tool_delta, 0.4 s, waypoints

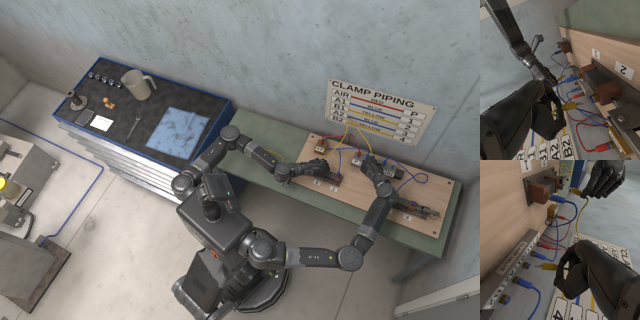R 365 1463 718, 47 44 76, -85 0 52, 0, tips 17 40 106, 19 51 108, 7 45 63, -10 44 56, -22 42 50. L 151 1468 739, 60 33 73, -79 7 61, 0, tips 17 -39 106, 19 -52 108, 6 -45 62, -10 -43 56, -22 -42 50. Base. Camera 1594, -15 87 46, 99 16 0

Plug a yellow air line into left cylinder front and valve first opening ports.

R500500500500500500501t501510494i502490493m500500500r500499500l501501500 L501503499502494495500t502489494i502511492m500501501r500501501l501501501 B500500500
